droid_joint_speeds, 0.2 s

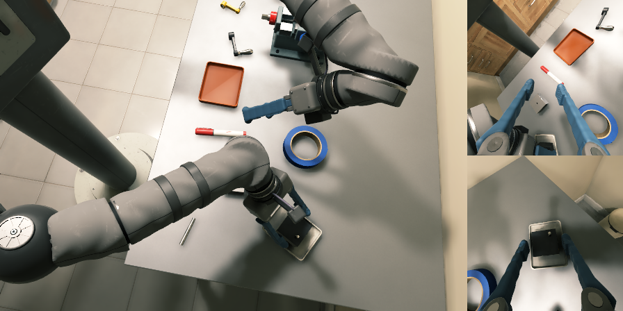R joints 86 -4 -106 58 -146 77 63, 730 67 48, 61 -7 -79, -14 -99 -2, 74. L joints 96 25 -105 50 -115 152 108, 548 216 178, -61 -17 -77, 43 75 -51, 50. Camera 629 -73 748, -13 29 -95, 86 51 4

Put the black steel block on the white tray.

[0.29, 0.12, 0.03, 0.44, 0.05, 0.30, 0.04, 0.37, 0.00, 0.00, 0.00, 0.00, 0.00, 0.00, 0.00, 0.60]
